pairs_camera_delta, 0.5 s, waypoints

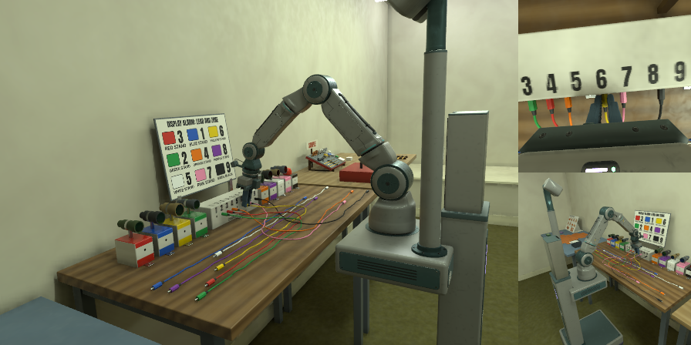R -54 126 1481, -15 94 30, 52 -18 83, 11. Base. Camera 440, -5 -98 -18

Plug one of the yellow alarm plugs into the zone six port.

position x=-10 y=-1 z=+6 rotation rx=+0.4 ry=-0.2 rz=+0.7 grip=-10 | base forward=+0 left=+0 turn_left=+0.1
